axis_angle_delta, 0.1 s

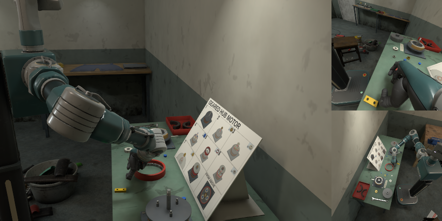R 284 -261 40, -37 17 -91, 42 91 0, 25, tips 16 20 106, 16 78 110, 6 44 74, -10 40 66, -21 39 60. Base. Camera -41 -1104 585, 47 82 -32, 87 -50 1

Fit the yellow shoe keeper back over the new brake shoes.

position: -2.1 -2.5 -0.8; rotation: 0.11 0.73 -0.68 2.2; gripper: 1.9; thumb: 0.0 0.2 0.0; index: 0.1 -1.0 -0.2; middle: 0.0 0.0 -0.1; ring: -0.1 0.0 0.0; little: 0.1 0.0 0.0
base: 0.0 0.0 0.0
